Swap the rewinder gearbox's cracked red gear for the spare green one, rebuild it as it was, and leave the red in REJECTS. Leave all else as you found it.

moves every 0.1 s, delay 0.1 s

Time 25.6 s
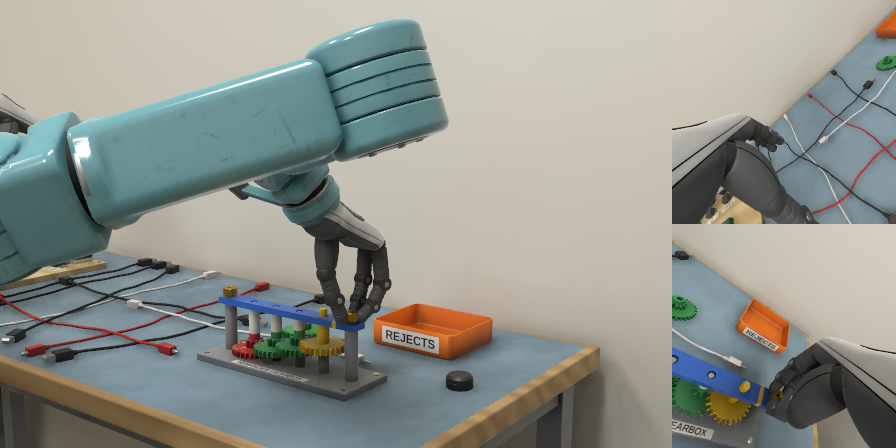C510 R503568498500600500578500562007t516535624i524558626m506558625e506504415 L387540569500600500438500422096t515512623i521394624m504394625e312533559

R500500499500453500500t500518493i497488495m500491495
R500500499500457500500
R501500499500459500500
R501500500501459500500
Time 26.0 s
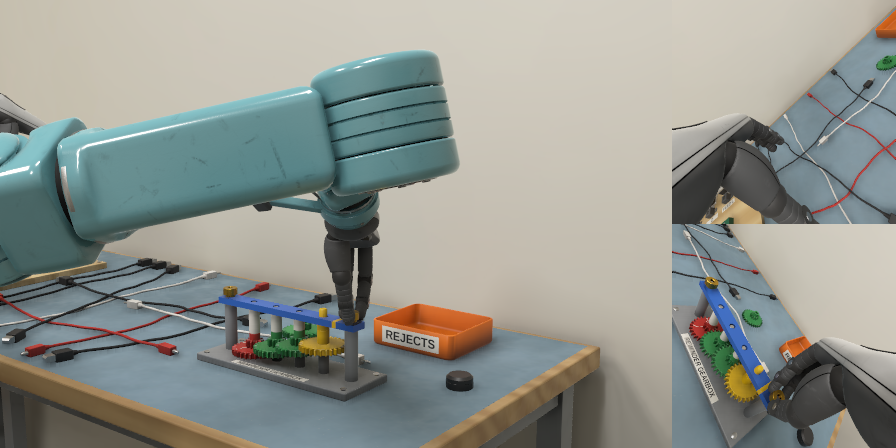C510 R503568498500600499521501598007t514536624i525556626m507559625e507509404 L387541569500600500438500422096t515512623i521394624m504394625e312533559

R501500500501459500500e504522507
R502500500500455500500e506530518
R502500500499449500500
R501500500499444500500
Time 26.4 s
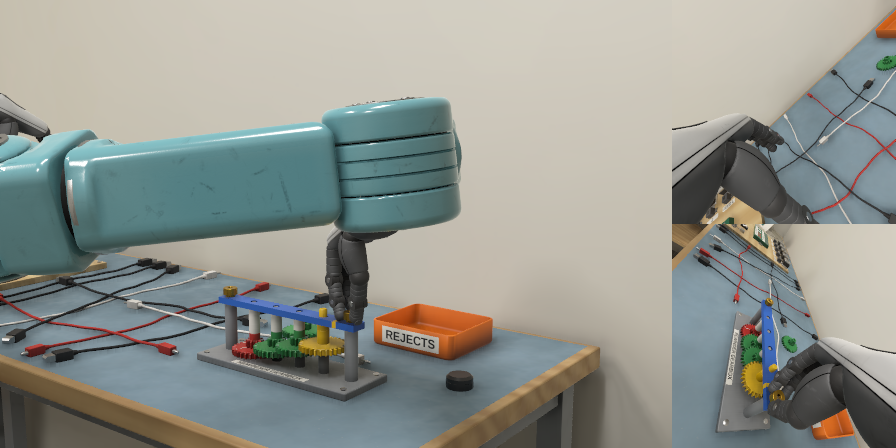C510 R503568498500600500461500592007t514536624i525556626m507559625e508517407 L387540569500600500438500422096t515512623i521394624m504394625e312533559

R501500500500442500500t503518494
R501500500500442500500
R500501500500442499500e488497557
R500500499500457499500
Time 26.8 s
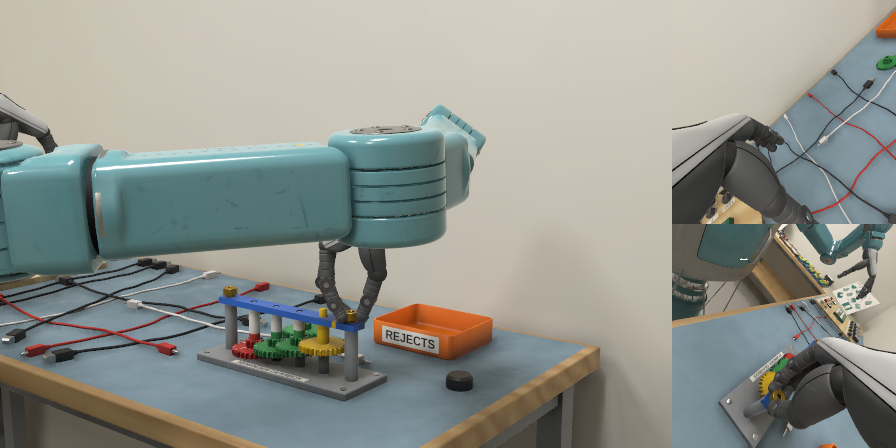C510 R503568498499600500406499534007t514536624i525556626m507559625e508522426 L387540569500600500438500422096t515512623i521394624m504394625e312533559

R500500499499479499500
hold
hold
Rt504519493
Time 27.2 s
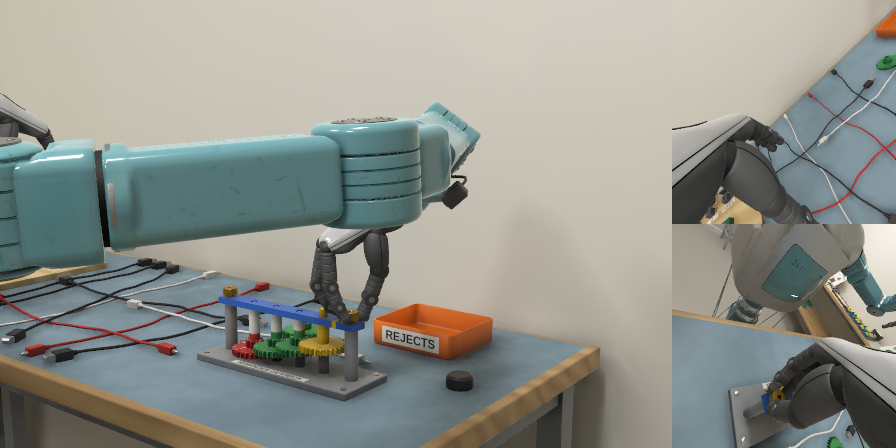C510 R503568499499600500400499495007t514535624i525556625m507558625e505521438 L387541569500600500438500422096t515512623i521394624m504394625e312533559

Rt503514495i497493497m499493497
R500500499500502500500t501504499i499498499m500498499
Rt500499500i500501500m500501500
R501500499500503499500t500499500i501501500m500502500
R501500499500508499500t500499500i500502500m500502500
